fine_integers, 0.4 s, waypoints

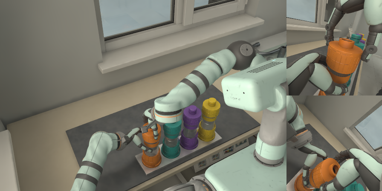R 387 152 201, 0 0 -100, 100 -8 0, 64, tips 12 1 104, 18 77 105, 3 78 105. L 387 152 124, -51 -66 -56, -79 61 0, 52, tips 13 -7 105, 18 -71 105, 3 -72 105. Base. Camera -157 447 886, 68 -34 -65, -46 -89 -3
38657,15211,20059,-23113,-21270,50,6367,1201,109,10442,1763,7707,10502,283,7765,10522,38722,15201,12384,9718,-19844,5222,5240,1344,-674,10456,1780,-7149,10550,308,-7199,10478,0,0,0

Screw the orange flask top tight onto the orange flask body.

38678,15090,20049,-12207,-28951,124,7657,1240,-538,10441,1764,8456,10503,284,8384,10524,38758,15077,12430,9739,-19827,5167,3748,1579,-2388,10299,1772,-6164,10486,342,-6637,10412,-4,6,2
